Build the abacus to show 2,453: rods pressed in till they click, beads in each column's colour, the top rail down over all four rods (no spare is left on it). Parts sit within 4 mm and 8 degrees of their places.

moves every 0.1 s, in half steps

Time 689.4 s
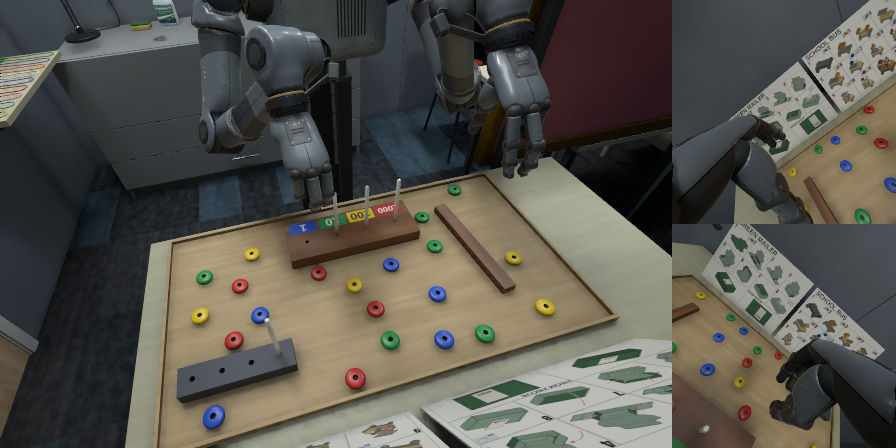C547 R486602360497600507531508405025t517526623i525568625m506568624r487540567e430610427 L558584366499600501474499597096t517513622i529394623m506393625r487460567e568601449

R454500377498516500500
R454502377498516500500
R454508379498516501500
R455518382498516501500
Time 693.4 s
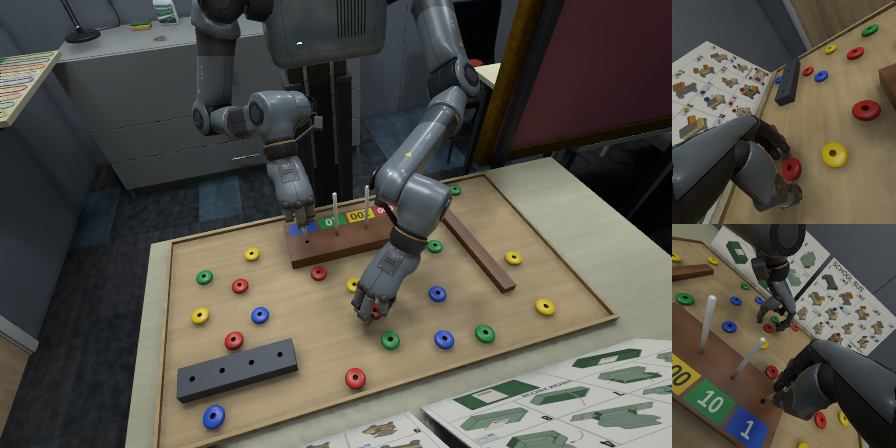C547 R477634380497600504531505405000t517537623i524553625m506552625r487542559e415619462 L512652340501600500567499574047t517485624i526422625m506421624r487459567e562594439

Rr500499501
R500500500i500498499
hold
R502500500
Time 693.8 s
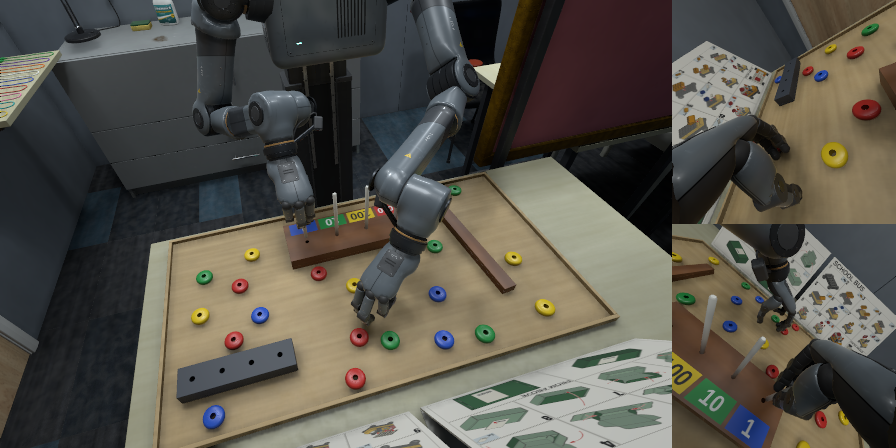C547 R477634380497600504531505405000t517537624i524553624m506552625r487541560e415619462 L512652340501600500567500574047t517485624i526422625m506421624r487459567e562594440

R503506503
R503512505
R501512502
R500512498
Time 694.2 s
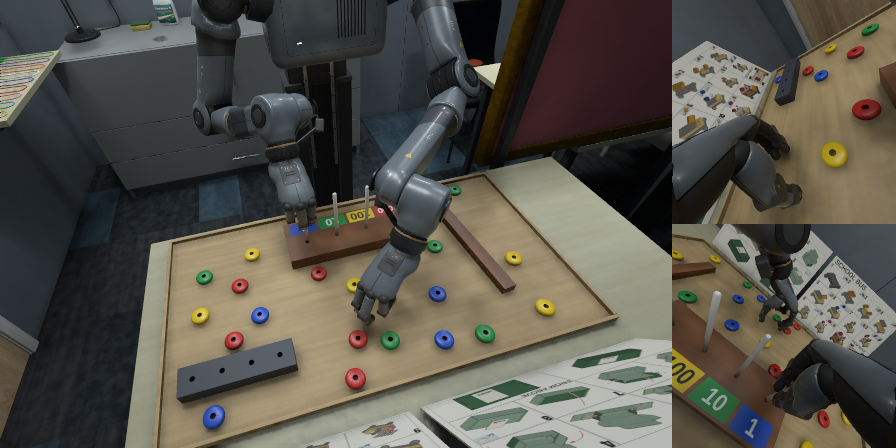C547 R478636380497600504531505405000t517537624i524553624m506552625r487541560e415619463 L512652340501600500567500574047t517485624i526422625m506421624r487459567e562594440

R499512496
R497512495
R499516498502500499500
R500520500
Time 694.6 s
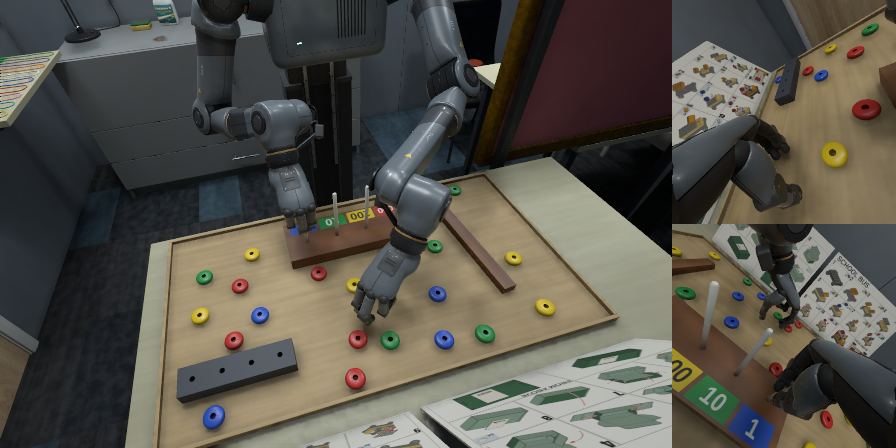C547 R478639380498600505531506405000t517537624i524553624m506552625r487541560e415619464 L512652340501600500567500574047t517485624i526422625m506421624r487459567e562594440

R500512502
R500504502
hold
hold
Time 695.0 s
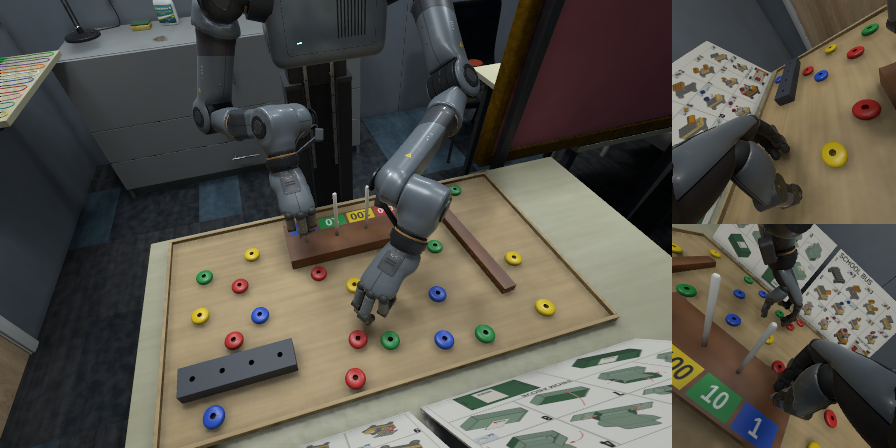C547 R478641380498600506531506405000t517537624i524553624m506552625r487541560e414619465 L512652340501600500567500574047t517485624i526422625m506421624r487459567e562594440

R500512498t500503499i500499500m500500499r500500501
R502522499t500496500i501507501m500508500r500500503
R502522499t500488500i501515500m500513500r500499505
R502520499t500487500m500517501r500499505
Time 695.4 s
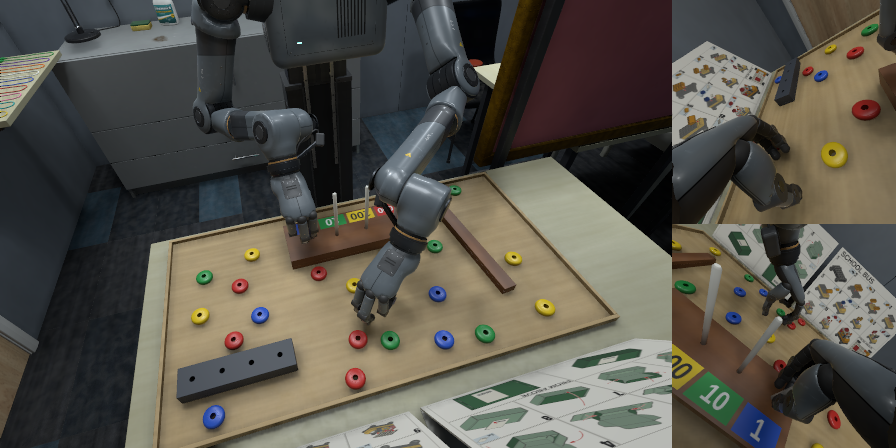C547 R478643379498600505531505405014t517531624i525561625m506561624r487540564e414619465 L512652340501600499567500574047t517485624i526422625m506421624r487459567e562594440

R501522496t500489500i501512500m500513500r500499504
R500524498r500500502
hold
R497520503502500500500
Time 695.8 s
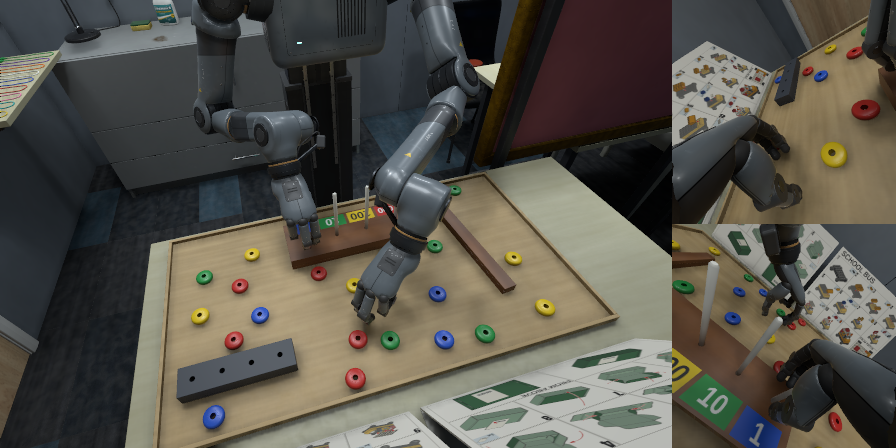C547 R478644378498600505531505405031t517523624i526570625m506571624r487540567e415619464 L512652340501600499567500574047t517485624i526422625m506421624r487459567e562594440

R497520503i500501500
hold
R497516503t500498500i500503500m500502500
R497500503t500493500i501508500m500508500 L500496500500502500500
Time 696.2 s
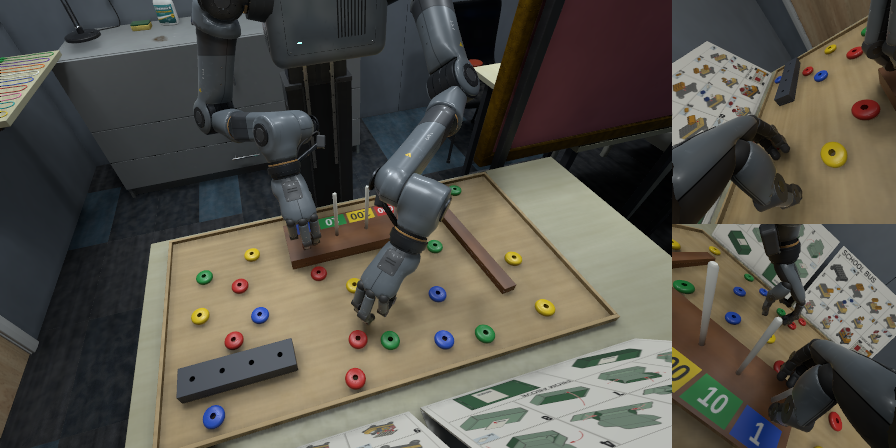C547 R478644379498600506531506405033t517522624i526572625m506572624r487540567e415619464 L512652340501600499567500574047t517485624i526422625m506421624r487459567e562594440

R499474504t500493500 L503492503500506500500
R500428502t500494500 L505492512500512500500
R500388500 L507490522500520500500
R505380495500498500500e520496435 L511492531502526500500
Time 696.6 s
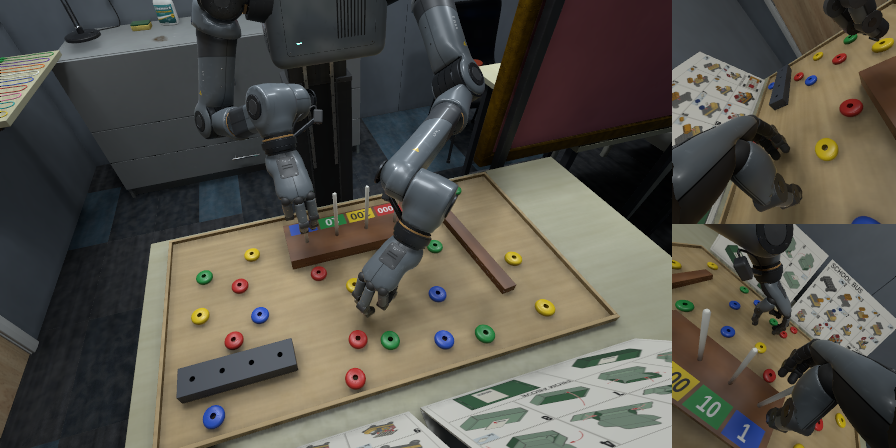C547 R478627379498600506531506405047t517515624i526578625m506579624r487540567e417619459 L513650344501600499575500566047t517485624i526422625m506421624r487459567e565594441

R512392484500494500500e525492422 L514496534502530500500
R526418463498486500500 L516500535500532500500
R541446442498476500500 L514500534500532500500
R554474425498470500500 L514500536502532500500
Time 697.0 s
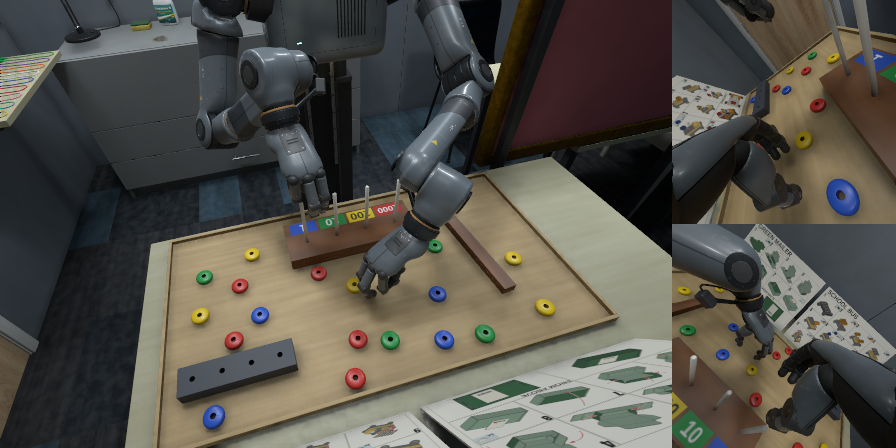C547 R485611369497600505543505410047t517515624i526578625m506579624r487540567e424616441 L516650351501600499589500546047t517485624i526422625m506421624r487459567e571594443

R560494414497468497500 L516500537502532499500
R563506412497466497500 L516500537502532499500
R563514413497466497500 L514500536502532500500
R563524412495466497500 L514502536502532500500
